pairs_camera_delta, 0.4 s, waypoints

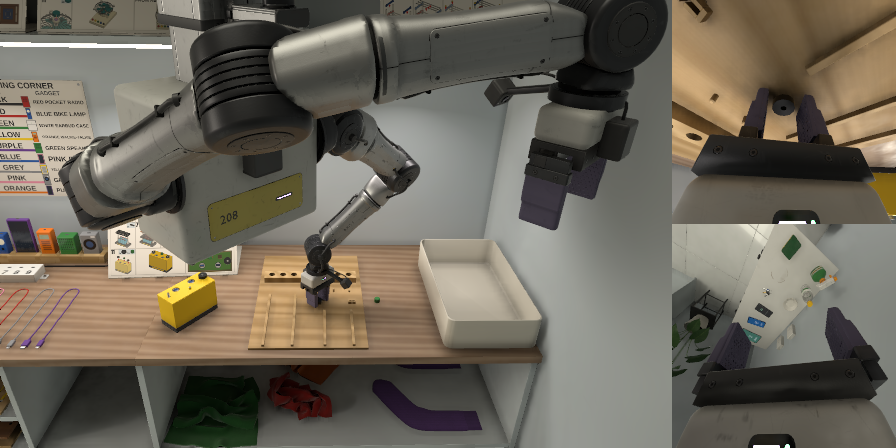R 241 -28 533, -2 88 47, 69 -33 64, 94. L -56 229 1523, -2 89 46, -68 33 -65, 37. Base. Camera 944, 2 -88 -47

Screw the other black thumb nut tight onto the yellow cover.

R: position x=+0 y=+0 z=+0 | L: position x=+0 y=+2 z=+2 rotation rx=+0.2 ry=+0.2 rz=+0.7 grip=-37 | base forward=+0 left=+0 turn_left=+0.0
